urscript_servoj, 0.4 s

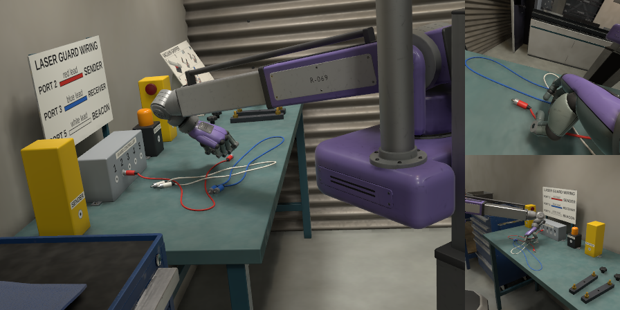R joints -15 80 288 -33 -107 164, 749 54 31, 24 -32 -91, -80 -60 0, 11, tips 17 27 104, 17 69 106, 6 37 86, -8 32 78, -18 32 70. Torso joints 708. Base. Camera -683 840 527, 83 -47 -29, -52 -85 -11
servoj([-0.2620, 1.3893, 0.288, -0.5834, -1.8717, 2.8618])
rq_move(226)
set_thumb([0.017, 0.027, 0.104])
set_index([0.017, 0.069, 0.106])
set_middle([0.006, 0.037, 0.086])
set_ring([-0.008, 0.032, 0.078])
set_little([-0.018, 0.032, 0.070])
set_torso([0.708])
set_base([0.000, 0.000, 0.0000])

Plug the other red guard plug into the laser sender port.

servoj([-0.2552, 1.3862, 0.291, -0.5830, -1.8695, 2.8600])
set_ring([-0.009, 0.031, 0.077])
set_little([-0.018, 0.033, 0.071])
set_base([0.000, 0.000, -0.0002])
